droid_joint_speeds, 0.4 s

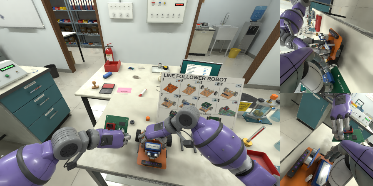R joints 34 36 -24 116 63 -80 -33, 390 -114 64, -2 0 -100, 32 95 0, 77, tips 16 1 125, 24 93 126, 6 93 125, -10 42 56. L joints 49 45 -52 119 60 -42 -71, 438 28 97, 67 -23 -71, 32 95 0, 21, tips 14 -29 124, 24 -65 124, 6 -65 125, -10 -43 56. Torso joints 477. Base. Camera 149 -14 559, 78 -13 -61, -16 -99 0

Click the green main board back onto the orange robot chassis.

[-0.19, 0.20, 0.39, 0.36, 0.23, 0.05, 0.15, 0.17, -0.001, -0.003, 0.000, 0.000, 0.000, 0.000, 0.000, 0.000, 0.000, 0.000, -0.002, 0.019, 0.08, -0.09, -0.01, 0.02, -0.04, -0.20, 0.17, 0.94, 0.000, 0.000, 0.000, 0.000, 0.000, 0.000, 0.000, 0.000, 0.000, 0.000, 0.000, 0.000, 0.000, 0.000, 0.000, 0.000]
